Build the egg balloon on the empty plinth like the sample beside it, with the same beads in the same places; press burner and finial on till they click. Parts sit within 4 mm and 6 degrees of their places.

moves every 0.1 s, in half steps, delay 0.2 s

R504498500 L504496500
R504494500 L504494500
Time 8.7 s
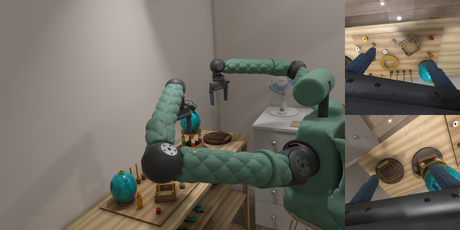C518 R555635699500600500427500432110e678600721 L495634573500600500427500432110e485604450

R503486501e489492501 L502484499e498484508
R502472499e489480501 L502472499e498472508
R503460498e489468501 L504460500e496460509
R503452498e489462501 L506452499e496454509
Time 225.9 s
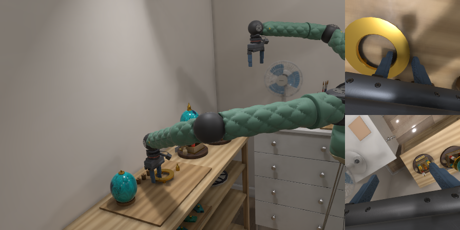C518 R617589729500600500427500432110e741554751 L458707610500600501445501417042e526604513

L502494499498500501460
L502496499498500501460
L503496501500500500462
hold
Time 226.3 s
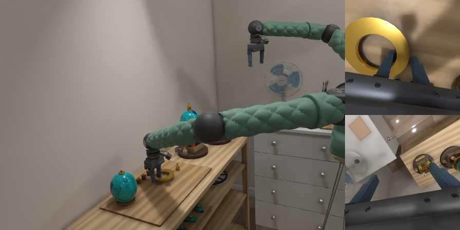C518 R617589729500600500427500432110e741554751 L458707610500600500444500417026e526604513

hold
L504492500
L509472500
Re485504502 L517448502e498484505
L542426509e502476495
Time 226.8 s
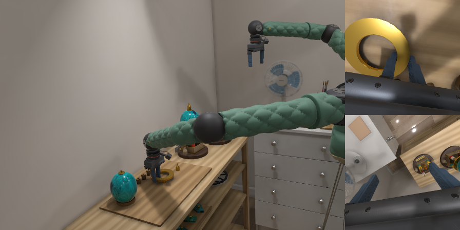C518 R617589729500600500427500432110e741554751 L459706610500600500444500417026e526603512

L567418518e502474492
L588418527500498500500e502478492
L594428533e503478496
L597440538
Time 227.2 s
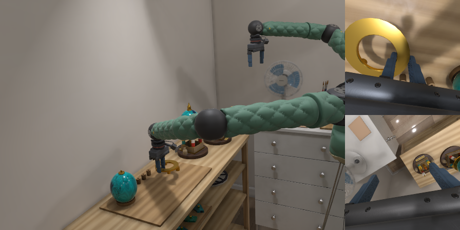C518 R617588729500600500427500432110e741554751 L472689614499600500445500416026e528597506

L599446546499498498500
L597450551
L597452556502498499500e491484537
L598456560502498499500e490476547
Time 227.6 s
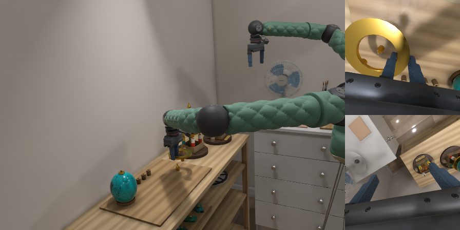C518 R617589729500600500427500432110e741554751 L492679624499600499446499416026e529594505

L596458566
L592462570499498498500
L590466576e485482577
L583470580502498499500e487480583
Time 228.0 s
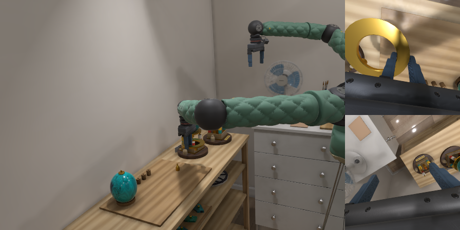C518 R617589729500600500427500432110e741554751 L508672635499600500447499415026e527589513

L582470585502498499500e488478594
L577472590e489482600
L571478591500498500500e492484610
L565482596e495488615
